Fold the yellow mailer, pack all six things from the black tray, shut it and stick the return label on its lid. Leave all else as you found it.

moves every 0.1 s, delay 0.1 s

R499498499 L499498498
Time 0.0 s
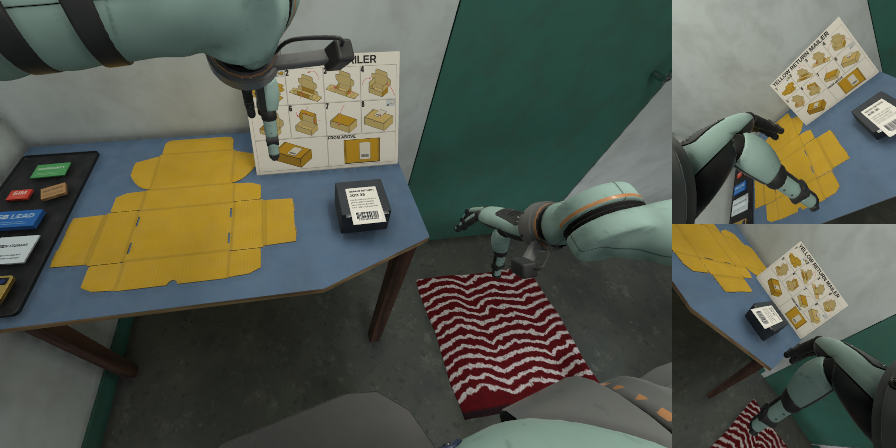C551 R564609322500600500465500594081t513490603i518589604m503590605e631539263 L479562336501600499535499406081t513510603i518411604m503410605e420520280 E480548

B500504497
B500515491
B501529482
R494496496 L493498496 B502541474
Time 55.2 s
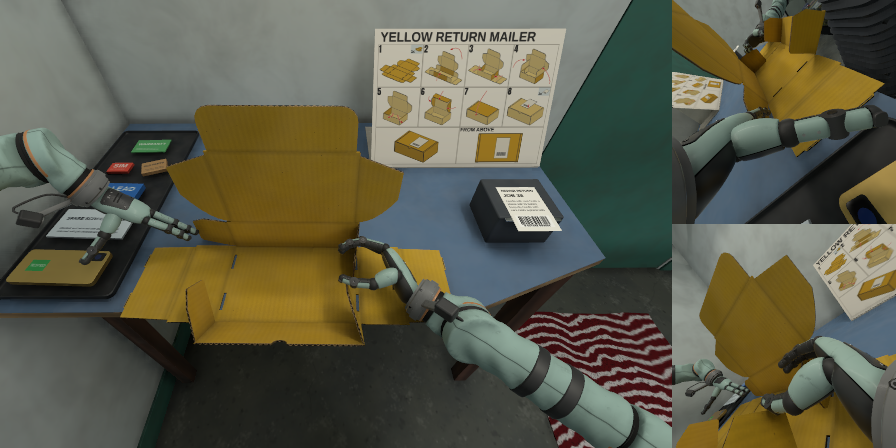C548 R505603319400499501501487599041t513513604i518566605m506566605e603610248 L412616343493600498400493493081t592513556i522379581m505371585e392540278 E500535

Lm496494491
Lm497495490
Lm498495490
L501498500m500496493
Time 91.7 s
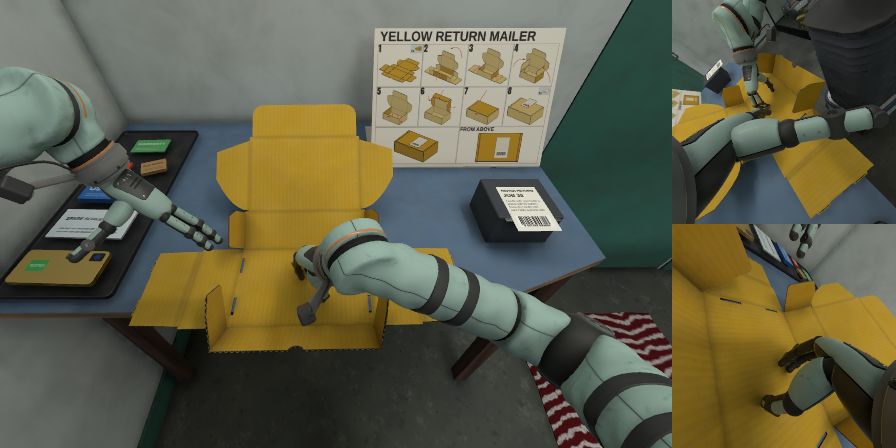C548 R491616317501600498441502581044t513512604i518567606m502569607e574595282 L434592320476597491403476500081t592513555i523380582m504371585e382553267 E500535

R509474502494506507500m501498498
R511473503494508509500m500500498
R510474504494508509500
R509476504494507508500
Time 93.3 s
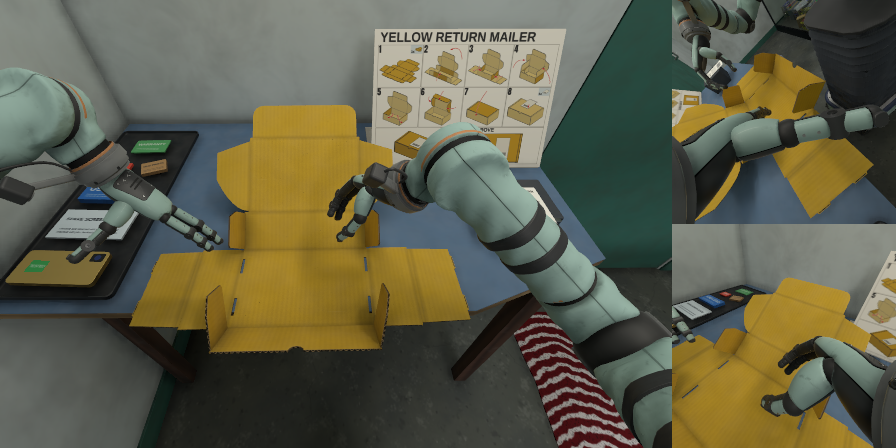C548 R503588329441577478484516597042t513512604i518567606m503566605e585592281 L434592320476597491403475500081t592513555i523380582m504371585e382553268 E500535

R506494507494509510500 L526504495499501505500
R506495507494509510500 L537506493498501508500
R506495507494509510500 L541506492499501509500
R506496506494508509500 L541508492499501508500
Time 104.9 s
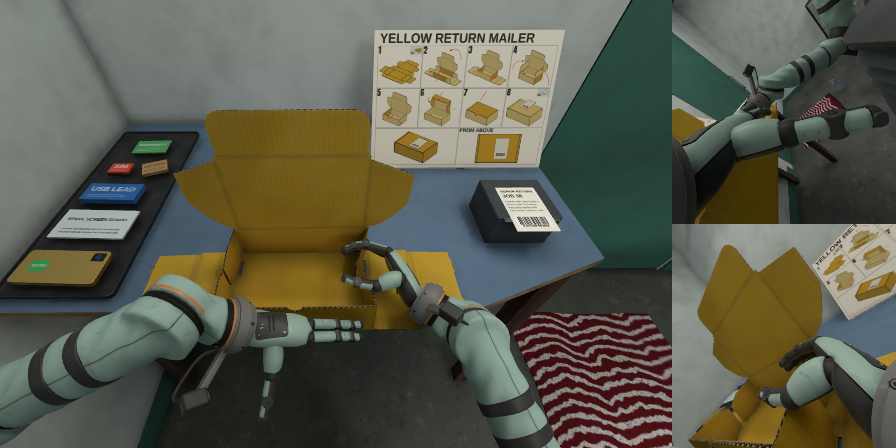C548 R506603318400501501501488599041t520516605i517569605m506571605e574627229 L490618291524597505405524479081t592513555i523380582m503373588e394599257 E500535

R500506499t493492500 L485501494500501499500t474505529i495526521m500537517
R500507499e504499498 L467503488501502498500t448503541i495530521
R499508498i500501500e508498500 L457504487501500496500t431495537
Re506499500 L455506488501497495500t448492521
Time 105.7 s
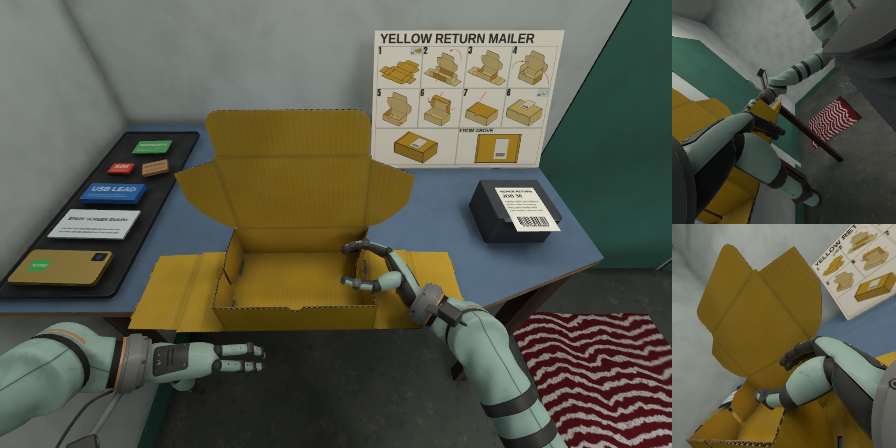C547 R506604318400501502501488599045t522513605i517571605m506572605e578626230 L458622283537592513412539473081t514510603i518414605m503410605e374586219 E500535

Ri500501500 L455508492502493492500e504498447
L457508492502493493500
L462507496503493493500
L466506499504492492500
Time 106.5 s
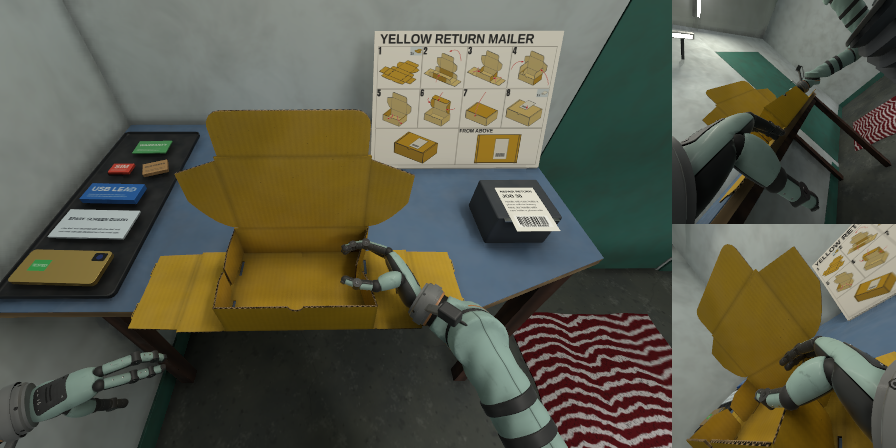C547 R506604318400501502501488599045t522513605i517571605m506572605e578626230 L425627283555575536436566461081t513510603i518414605m503410605e386595190 E500535

L476505514508490489500e526530500
L477504514508490489500e528532505
L478505514507490490500e527529508
L480506513506490490500e526526512
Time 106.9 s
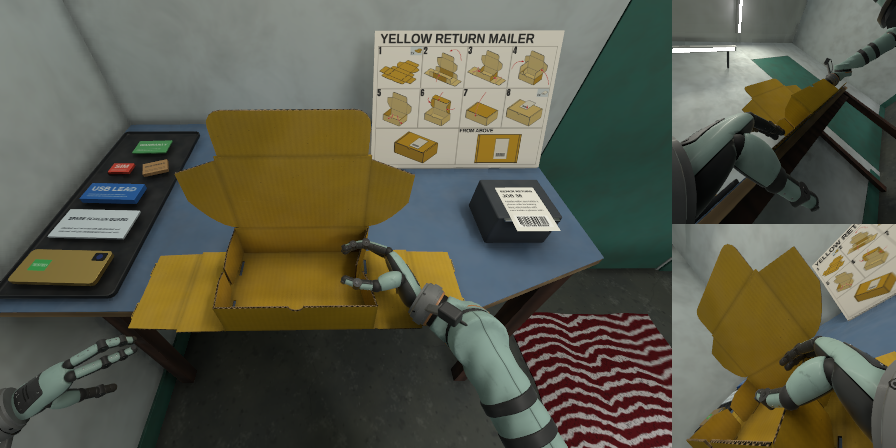C547 R506604318400501502501488599045t522513605i517571605m506572605e578626230 L414629289560560553454580461081t513510603i518414605m503410605e397608192 E500535

L488513512505493493500e524523514
L499520510503496497500e522520516
L509516512e521517515
L516506515499500500500e515512513
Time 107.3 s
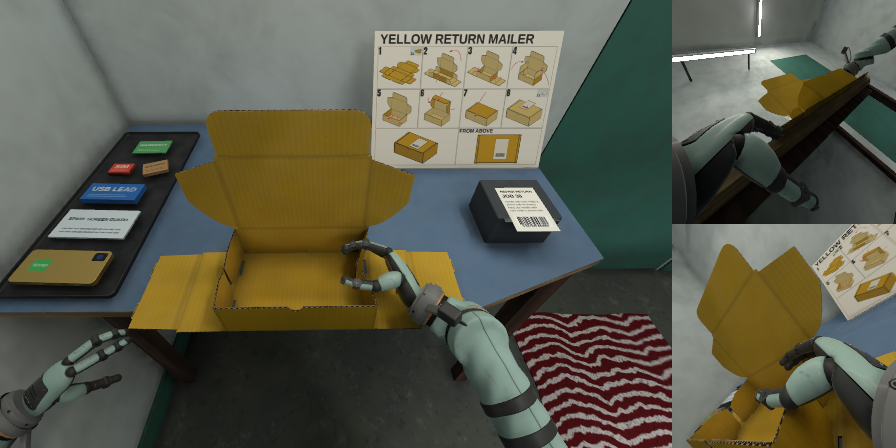C547 R506604319400501502501488599045t522513605i517571605m506572605e578626230 L412636294560553561463585463081t513510603i518414605m503410605e407617199 E500535

L515493512498501501500
L511480507498502502500
L508472503498504503500
L507469502498505503500
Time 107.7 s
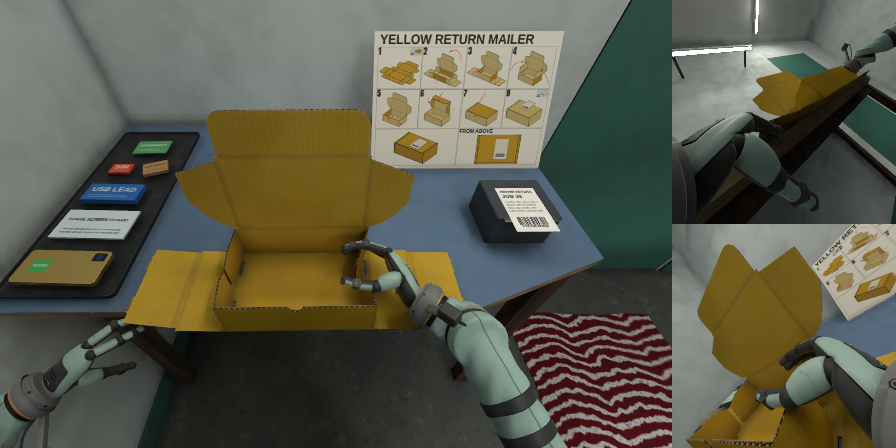C547 R506604318400501502501488599046t522513605i518571605m507572605e578626230 L417630298561556557459583462081t513510603i518413605m503410605e405616200 E500535

L507469502497508504500
L507469504496511505500
L509470506496512505500
L511471508497513505500
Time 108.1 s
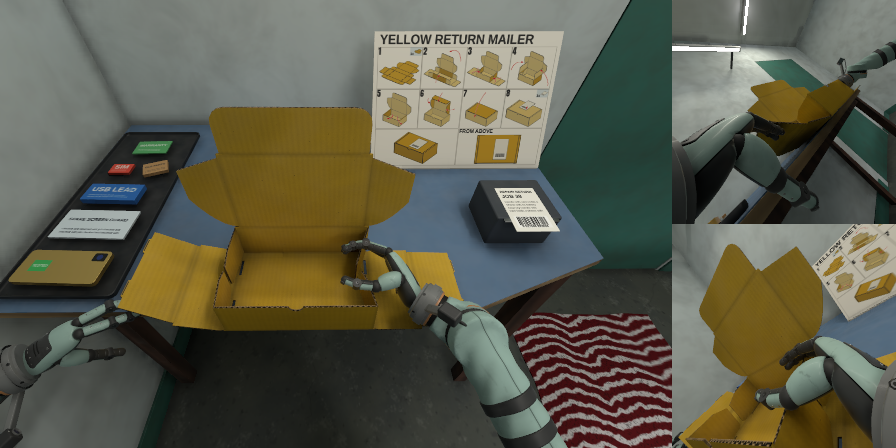C547 R506604318400501502501487599046t522513605i518571605m507573605e578626230 L420617299564563544448577464081t512510603i518413605m503411606e394610204 E500535

L513473510497514506500m500499499
L516475513497514506500
L517476514497514506500m500498499
L517477514498513506500
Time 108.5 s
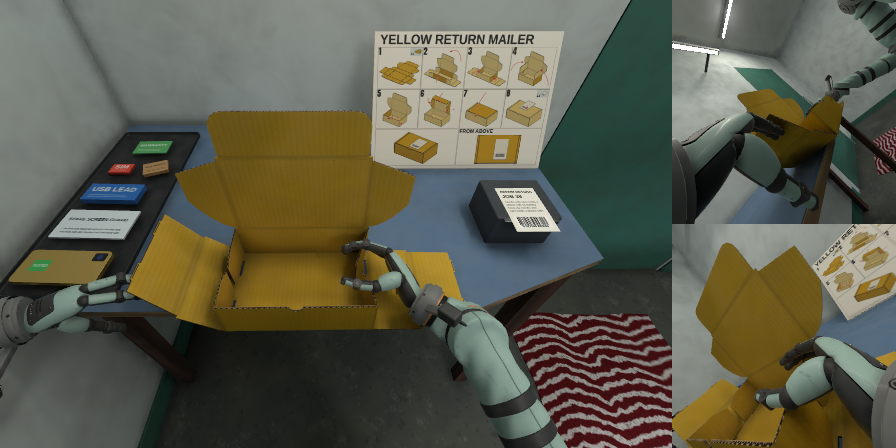C547 R506604318400501502502488599046t522513605i518571605m507572605e578626230 L426606304566571526434571474081t512510603i518414605m503410605e384601218 E500535

L511484509499508504500i500496498
L505493503499503501500i500495498m500500501
L502497500
Li501494497
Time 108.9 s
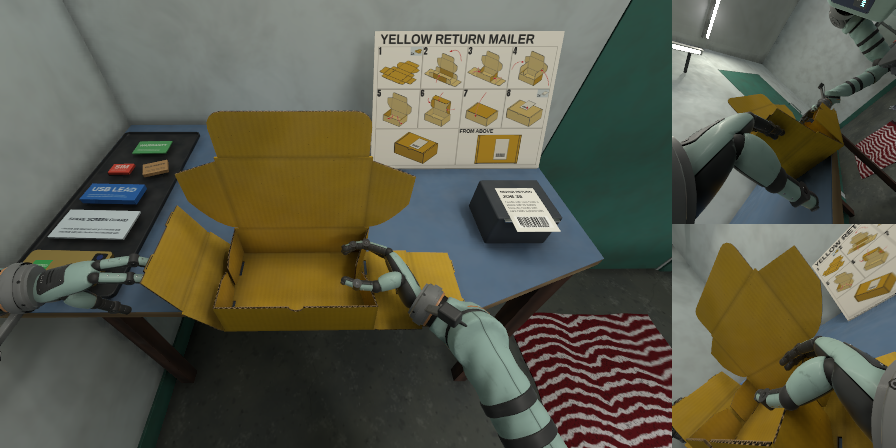C547 R506604318400501502502488599046t522513605i518571605m507572605e578626230 L429602306565573520430568478081t512510603i517414605m503410605e381598224 E500535

Li501493498m500501500
hold
Li501494498
L502499500
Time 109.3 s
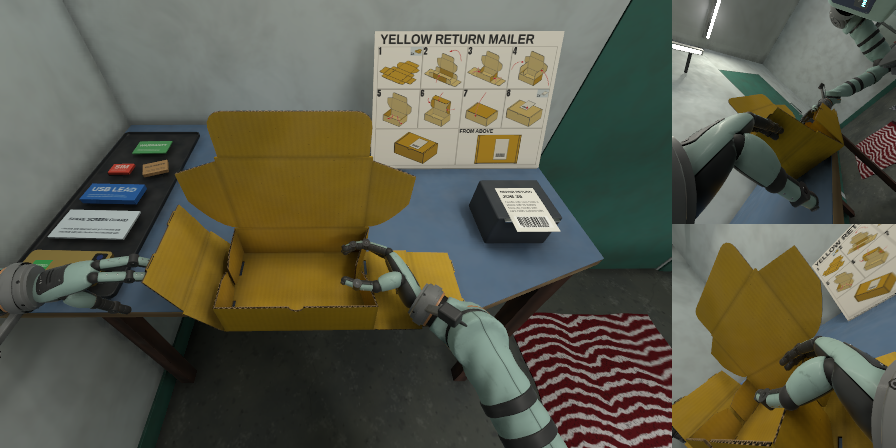C547 R506604318400501502501488599046t522513605i518571605m507572605e578626230 L429602306565573520430568478081t512510603i518409604m503411605e382598224 E500535

Li500497499
Li500499499
Li500499500
Li500499500
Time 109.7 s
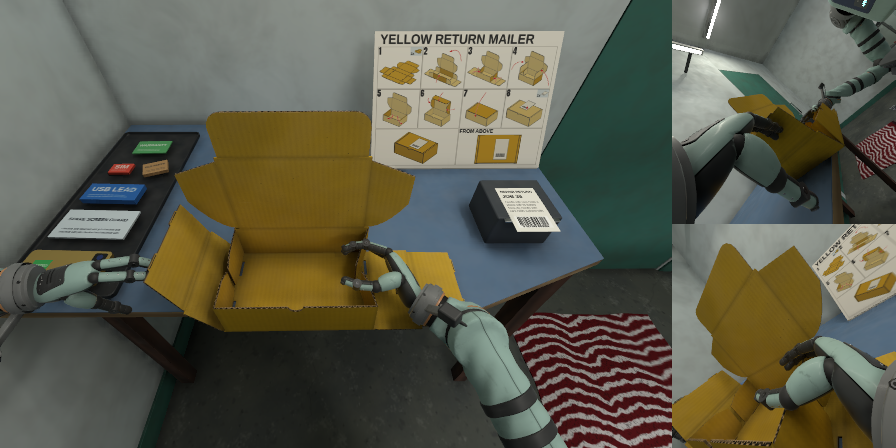C547 R506604318400501502501488599046t522513605i518571605m507572605e578626230 L429602306565573521430568478081t512510603i518409603m503411605e382598224 E500535

hold
Li499500500
L503498501500501500500t500492502i500504502m500503500
L509494505500506502500t500490502i500506502m500505500
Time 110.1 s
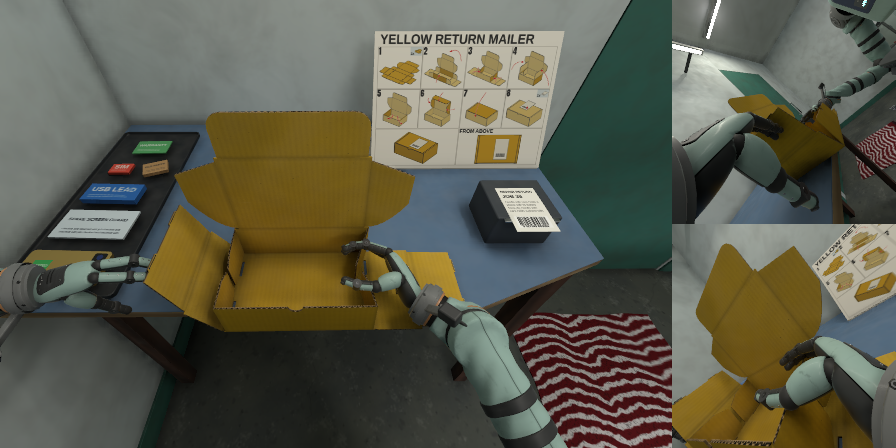C547 R506604318400501502501488599046t522513605i518571605m507572605e578626230 L429602306565573520430568478081t513509603i518410604m503411605e382598225 E500535

L515490510500510503500t500491501
L519489512499512504500t500495500i500505500m500505500
L521489513499512504500t500497500i500503500m500505500
L527490513500509503500t500496500i500503499m500505500
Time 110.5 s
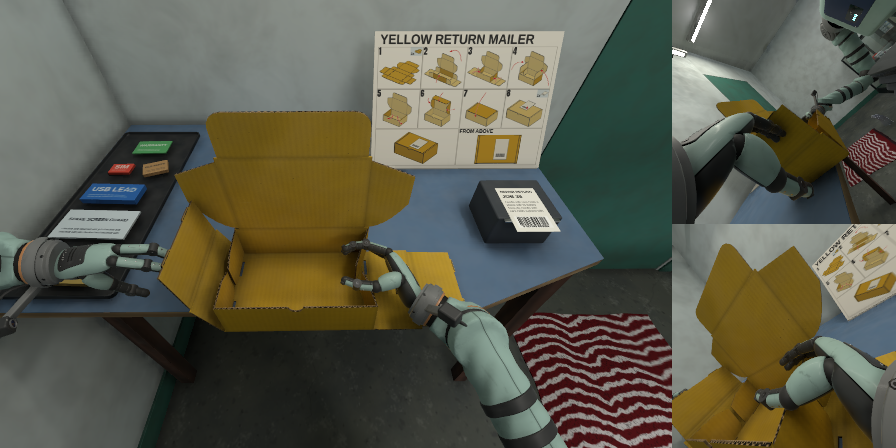C547 R506604318400501502502488599046t522513605i518571605m507572605e578626230 L437598311564576508424565490069t513500605i518420606m503418605e381594238 E500535

L535493513500506502500t500495500i500503500m500505500
L538498511500503502500i500503500m500505500
L536503508500502501500t500496500i500504500m500505500
L532509505500501499500t500496500m500505500
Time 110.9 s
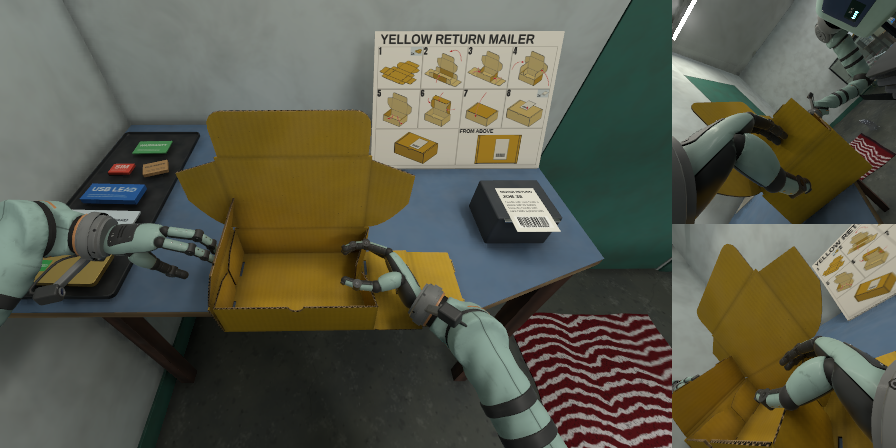C547 R506604318400501502502488599046t522513605i518571605m507572605e578626230 L452598316563578503422563496058t513495605i518426606m504424605e387596249 E500535

L528515503t500496500i499503500m500505500
L522519502501499499500t500496500i499503500m500505500
L516519501500499501500t500496500m500505501
L509514501500500507500t500501500i500499500m500502501
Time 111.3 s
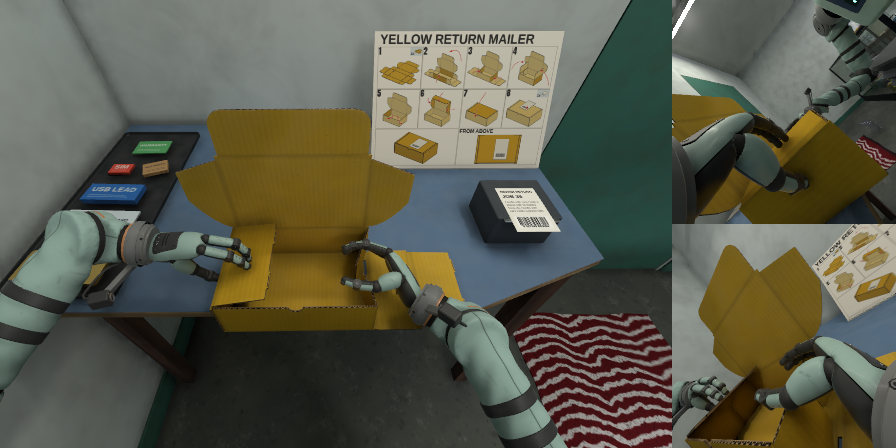C547 R506604318400501502501488599046t522513605i518571605m507572605e578626230 L461605317564577504423564495053t512495604i518429606m504429605e392601251 E500535

L507509501500500512500t501490500i500501500m500501500
L506507501499500513500
L505505500499500512500
L504506500499500511500
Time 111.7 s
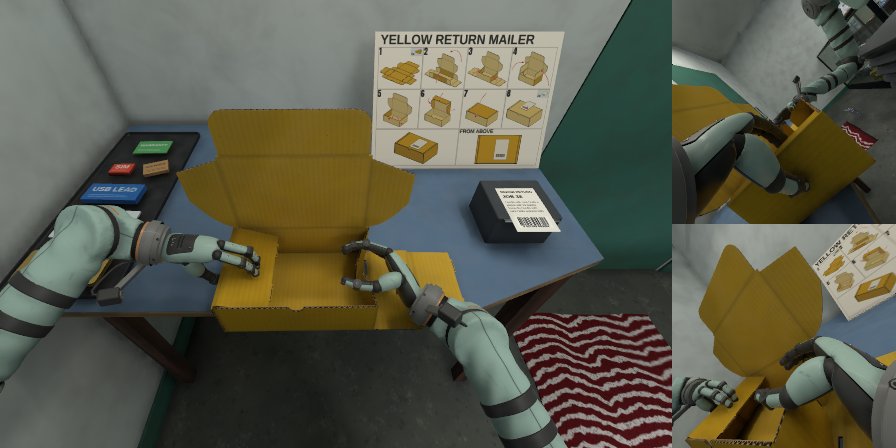C547 R506604318400501502501488599046t522513605i518571605m507572605e579626230 L462608317549587503413549495052t512494604i518429606m504430605e390597254 E500535

L504506500499500511500
L503505500500500511500
L502504500500500510500
L502504500499500509500
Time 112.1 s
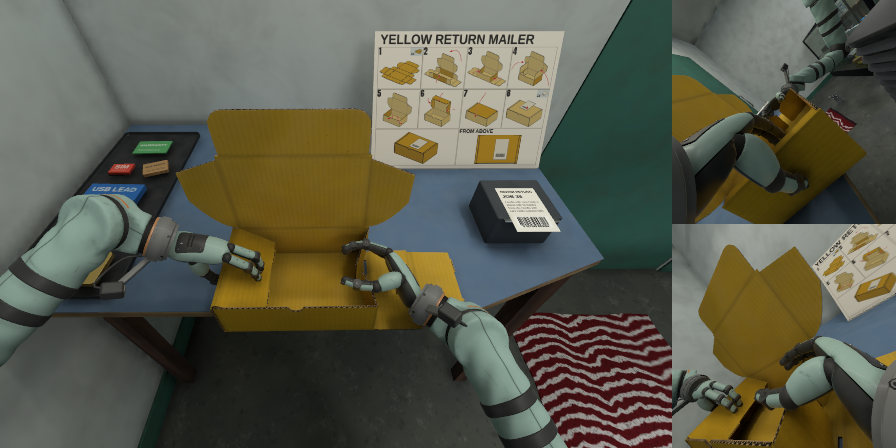C547 R506604318400501502501488599046t522513605i518571605m507572605e578626230 L462610317534594502406534495050t512491604i518429606m504430605e389592258 E500535

L501504500499500509500
L500504500499500509500
L500503500500499507500t501494500i500504500m500503500
L500503500500499504500i500505500m500504500
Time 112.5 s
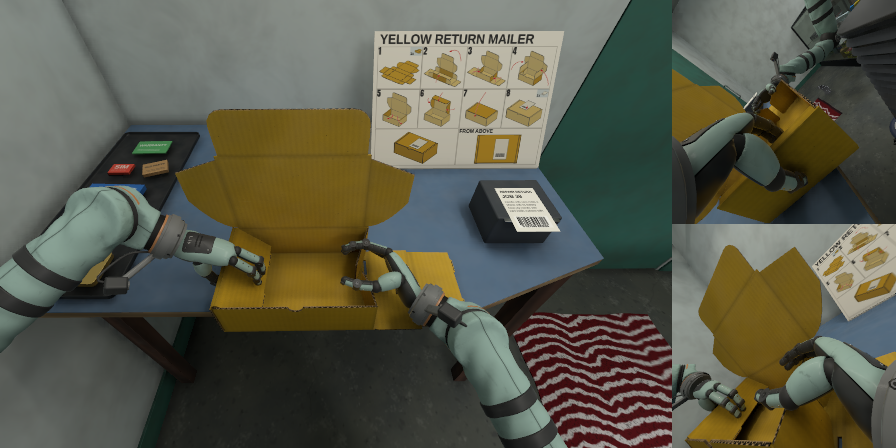C547 R506604318400501502501488599046t522513605i518571605m507572605e578626230 L461612317522597502403522494046t513488604i518430606m504430605e388589260 E500535

L499503499t501495500i500505500m500505500
L498503500t501493499i500505499m500504499
L498502500t501491499i500506499m500505499
L498502500t500491499i500506499m500505499
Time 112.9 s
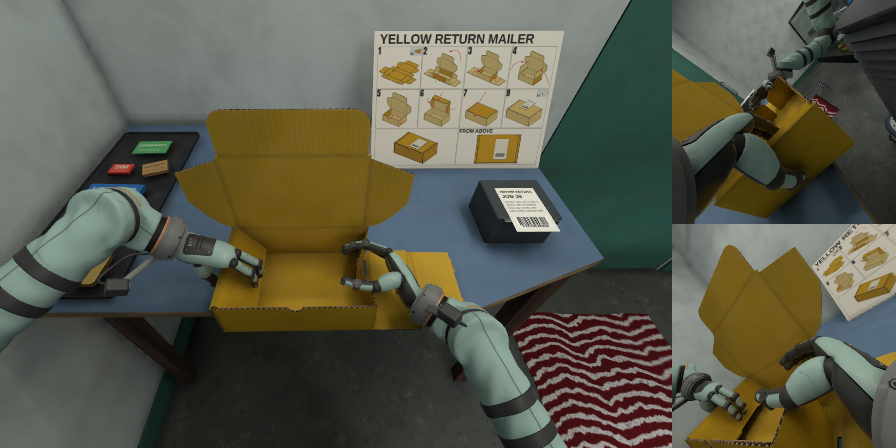C547 R506604318400501502501488599046t522513605i518571605m507572605e578626230 L460613317521598502402521494038t513485604i518435605m504434605e388589260 E500535

L498502500t500490499i500507500m500505500
L498502500t500490498i500507499m500506499
L498501500t500489498i500508499m500506499
L496501499t500489498i500508498m500507499
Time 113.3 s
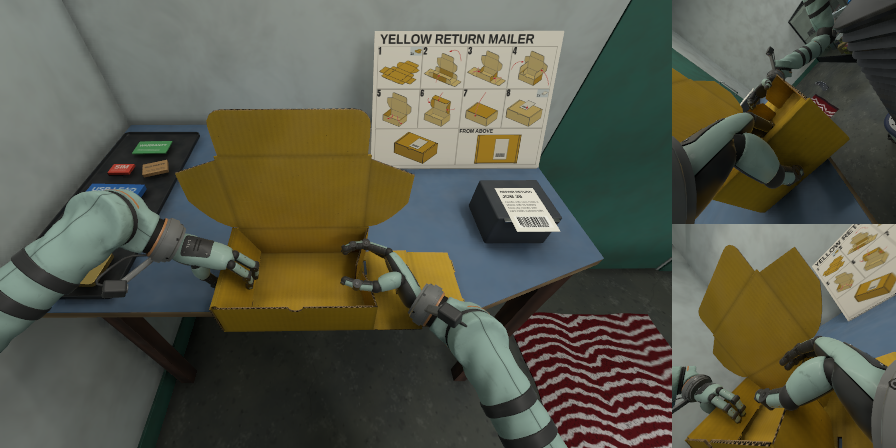C547 R506604318400501502501488599046t522513605i518571605m507572605e578626230 L459614317521598501402521494027t513479603i518440605m504439604e388589259 E500535

L494502499t501489498i500508499m500506499
L496501500t501490498i500508498m500506499
Lt501491498i500509498m500506499
Lt501491498i499509498m500506499
